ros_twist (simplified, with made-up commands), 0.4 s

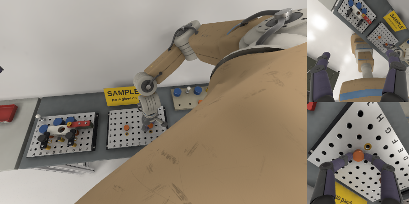R 239 -237 39, 0 0 -100, -4 100 0, 23, tips 0 -19 146, 0 20 146. L 402 77 527, 0 0 -100, 0 -100 0, 126, tips 0 75 146, 0 -74 147. Base. Head -49 60. Camera 59 -52 723, 33 -37 -87, -75 -66 0

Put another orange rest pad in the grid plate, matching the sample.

right_twist: {linear: {x: 0.000, y: 0.000, z: 0.000}, angular: {x: 0.00, y: 0.00, z: 0.00}}
right_gripper: {position: 0.029}
right_thumb: {thumb_x: 0.000, thumb_y: -0.036, thumb_z: 0.010}
right_index: {index_x: 0.000, index_y: 0.051, index_z: 0.015}
left_twist: {linear: {x: 0.000, y: 0.000, z: 0.000}, angular: {x: 0.00, y: 0.00, z: 0.00}}
left_gripper: {position: 0.126}
left_thumb: {thumb_x: 0.000, thumb_y: 0.000, thumb_z: 0.000}
left_index: {index_x: 0.000, index_y: 0.000, index_z: 0.000}
cmd_vel: {linear: {x: 0.000, y: 0.000}, angular: {z: 0.000}}
head: {pan: 0.00, tilt: 0.00}
